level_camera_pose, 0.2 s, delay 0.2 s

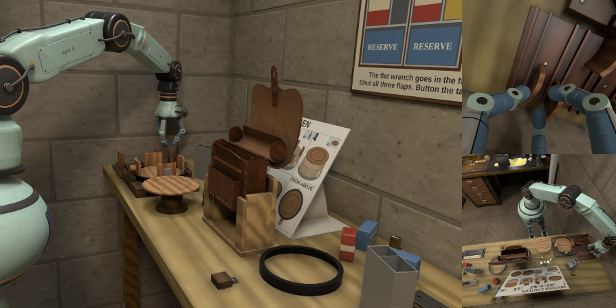R -215 296 1412, 0 100 -2, -96 0 -29, 26, tips 0 -21 147, 18 11 146, -18 10 147. Base. Camera 377, 1 23 97, 100 -4 0
R446574603500600498404500471026t500500500i500500500m500500500 B500500500

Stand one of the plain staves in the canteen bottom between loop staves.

R446575603500600499405500469026m500501500
